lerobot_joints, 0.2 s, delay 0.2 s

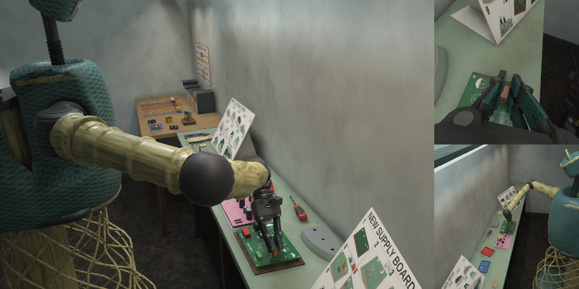R joints 87 50 67 113 61 102 154, 651 -354 71, 4 -62 -79, -100 -6 0, 13. Torso joints 727. Camera 344 -1323 778, 14 93 -34, 98 -18 -7
{"j1.pos": 87.2, "j2.pos": 50.0, "j3.pos": 66.9, "j4.pos": 113.1, "j5.pos": 60.7, "j6.pos": 102.1, "j7.pos": 154.1, "grip.pos": 11, "t1.pos": 726.7}

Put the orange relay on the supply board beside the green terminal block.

{"j1.pos": 87.1, "j2.pos": 50.0, "j3.pos": 66.8, "j4.pos": 113.0, "j5.pos": 60.5, "j6.pos": 101.7, "j7.pos": 154.0, "grip.pos": 0, "t1.pos": 726.7}
